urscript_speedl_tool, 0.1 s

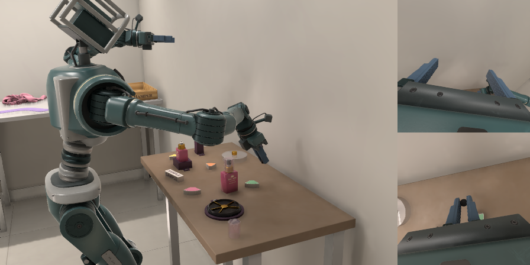R 213 510 1376, 45 88 18, 39 -1 -92, 14. L -118 94 1686, 100 7 -2, -1 -11 -99, 110. Base. Camera 595, -1 28 96, 100 4 0

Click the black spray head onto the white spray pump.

speedl(in_tool([-0.102, -0.191, -0.098, 0.26, -0.04, -0.42]), a=5) # right
rq_move(255) # right
speedl(in_tool([0.000, 0.000, 0.000, 0.00, 0.00, 0.00]), a=5) # left
rq_move(0) # left
set_base([0.000, 0.000, 0.00])
